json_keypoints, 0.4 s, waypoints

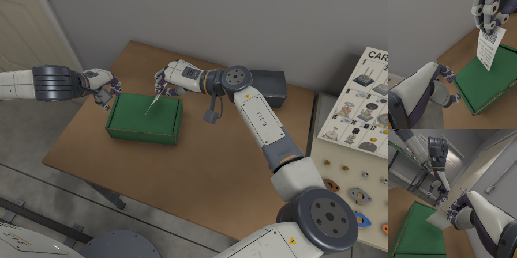R 560 -62 980, 1 59 -81, 3 81 59, 0, tips 15 41 123, 23 52 124, 6 52 125, -11 42 56, -22 42 51. L 512 91 928, 4 1 -100, -100 -4 -4, 39, tips 15 -20 124, 24 -74 126, 6 -74 125, -10 -40 66, -22 -39 60. Camera 189 -283 1513, 47 16 -87, 34 -94 1
{"right": {"points": [559.0, -132.1, 1076.8, 560.1, -69.6, 973.9, 560.7, -53.5, 985.6], "thumb": [14.9, 41.0, 123.0], "index": [23.4, 51.9, 124.2], "middle": [5.8, 51.7, 124.6], "ring": [-10.5, 42.4, 56.2], "little": [-22.0, 41.6, 51.1]}, "left": {"points": [507.4, 90.6, 1047.5, 482.9, 90.2, 926.5, 541.3, 92.8, 928.8], "thumb": [15.0, -20.0, 124.4], "index": [24.1, -73.5, 125.7], "middle": [6.3, -73.6, 125.4], "ring": [-10.0, -39.9, 65.8], "little": [-21.6, -38.7, 59.5]}}

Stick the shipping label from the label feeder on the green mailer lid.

{"right": {"points": [549.8, -73.7, 1068.9, 534.8, -5.7, 970.7, 531.4, 9.2, 983.6], "thumb": [16.8, 52.1, 118.4], "index": [21.9, 45.5, 121.5], "middle": [5.5, 46.1, 121.9], "ring": [-10.7, 42.6, 55.9], "little": [-21.3, 40.8, 51.7]}, "left": {"points": [507.3, 90.8, 1047.5, 483.0, 90.3, 926.4, 541.1, 92.9, 928.7], "thumb": [15.1, -19.9, 124.4], "index": [24.1, -73.6, 125.6], "ring": [-10.1, -40.2, 65.5], "little": [-21.4, -38.6, 59.5]}}
